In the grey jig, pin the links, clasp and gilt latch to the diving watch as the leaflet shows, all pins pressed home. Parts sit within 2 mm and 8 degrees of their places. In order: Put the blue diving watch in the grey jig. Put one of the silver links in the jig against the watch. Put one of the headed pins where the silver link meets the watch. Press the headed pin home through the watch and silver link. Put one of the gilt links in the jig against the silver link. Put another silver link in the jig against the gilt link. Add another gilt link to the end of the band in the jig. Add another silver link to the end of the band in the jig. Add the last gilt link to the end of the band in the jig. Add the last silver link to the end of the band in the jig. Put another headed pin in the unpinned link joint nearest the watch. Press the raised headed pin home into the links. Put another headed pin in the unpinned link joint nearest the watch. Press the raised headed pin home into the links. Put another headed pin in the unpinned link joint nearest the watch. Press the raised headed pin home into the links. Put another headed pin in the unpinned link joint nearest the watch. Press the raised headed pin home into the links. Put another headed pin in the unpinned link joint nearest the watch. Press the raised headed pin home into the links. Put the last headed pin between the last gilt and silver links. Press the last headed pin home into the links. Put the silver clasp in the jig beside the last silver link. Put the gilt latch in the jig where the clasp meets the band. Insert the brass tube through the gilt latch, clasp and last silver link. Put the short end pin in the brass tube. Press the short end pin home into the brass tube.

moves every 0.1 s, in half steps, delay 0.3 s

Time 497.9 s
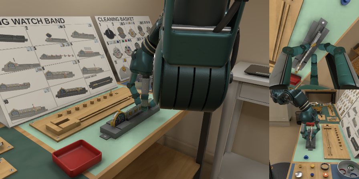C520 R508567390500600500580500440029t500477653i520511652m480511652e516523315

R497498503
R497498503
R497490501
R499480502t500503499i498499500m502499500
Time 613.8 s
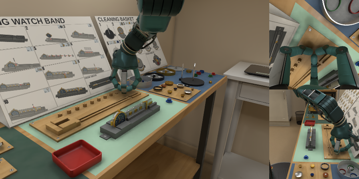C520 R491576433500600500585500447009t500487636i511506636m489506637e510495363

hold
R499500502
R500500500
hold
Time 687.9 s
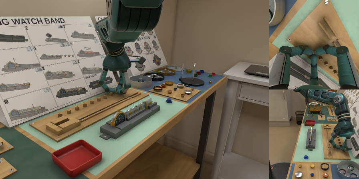C520 R484576431500600500470500405011t500487637i512507637m488507637e497502353

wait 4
R500498500
hold
hold
hold
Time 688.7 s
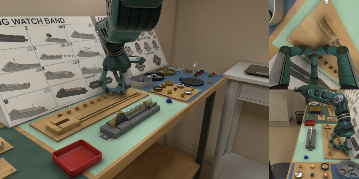C520 R484576431500600500470500405011t500487637i512507637m488507637e497502353

Rt500505500i495497500m505497500
hold
Rt500505500i495497500
Rt500500499i495497500m501500500
Rt500502498i498499497m503498497
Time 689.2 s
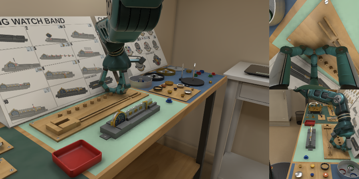C520 R484576431500600500470500405006t500489637i510506637m490506637e497502353

Ri498499497
Rt500503499i498499497m504498498
hold
hold
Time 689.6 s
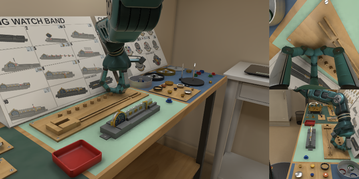C520 R484576431500600500470500405001t500491636i507504636m492505636e497502353

hold
Rm503498498
hold
hold
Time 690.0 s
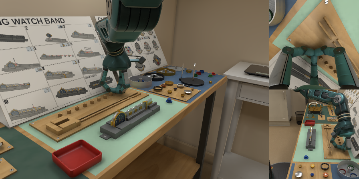C520 R484576431500600500470500405000t500491636i507504636m492504637e497502353

Rt500501499i499499499m502499499
Rt500499500i500500501m501500500
Ri501501500m499501500
Rt500498500i502501500m498501500
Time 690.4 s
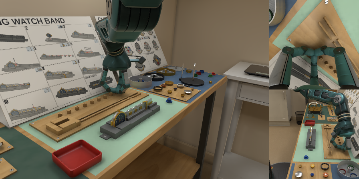C520 R484576431500600500470500405000t500492636i507504636m493504637e497502353

Rt500496500i504502500m496502500
Rt500496500i504502500
R500500500
hold
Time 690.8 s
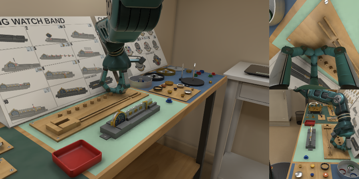C520 R484576431500600500470500405005t500489636i509505636m491505637e497502353

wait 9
R498500499
hold
hold
hold
hold
hold
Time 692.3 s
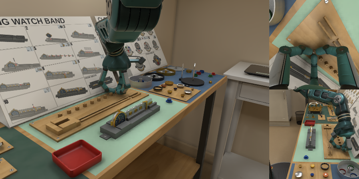C520 R484576431500600500470500405010t500486636i512507637m489507637e497502353

hold
Rt500505500i496497500m505497499
hold
Rt500505500i495497500
Rt500505500i495497500m504498500
Rt500500499i499499499m501499499
R500500500t500502498i497498497m504498497
Rt500502497i496498496m504498496
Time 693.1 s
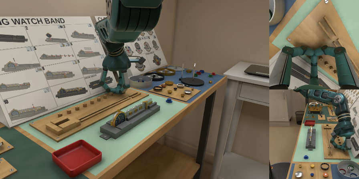C520 R484576431500600500470500405000t500492637i507504637m493504637e497502353

Rt500504498m504497497
Rm503498498
Ri496498497
hold
